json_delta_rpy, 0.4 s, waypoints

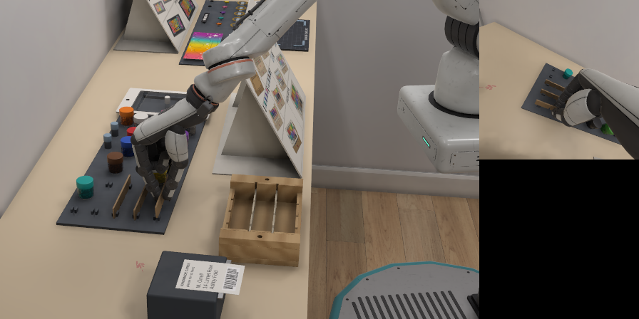R 757 204 40, -1 15 -99, 93 -36 -6, 0, tips 22 56 176, 24 74 178, 9 62 100, -14 57 90, -30 56 80. Base. Camera 801 1549 859, -13 -86 -49, -99 13 2

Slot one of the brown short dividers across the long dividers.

{"arm": {"position": {"x": 2.7, "y": 41.6, "z": 37.2}, "rotation": {"roll": -0.4, "pitch": -0.9, "yaw": 9.3}, "thumb": {"thumb_x": 0.9, "thumb_y": 15.1, "thumb_z": -4.8}, "index": {"index_x": 2.5, "index_y": -15.2, "index_z": -6.1}, "middle": {"middle_x": 0.0, "middle_y": 0.1, "middle_z": -6.6}, "ring": {"ring_x": -0.9, "ring_y": 1.0, "ring_z": -6.8}, "little": {"little_x": 0.0, "little_y": 2.0, "little_z": -5.4}}, "base": {"forward": 0.0, "left": -0.1, "turn_left": 0.0}}
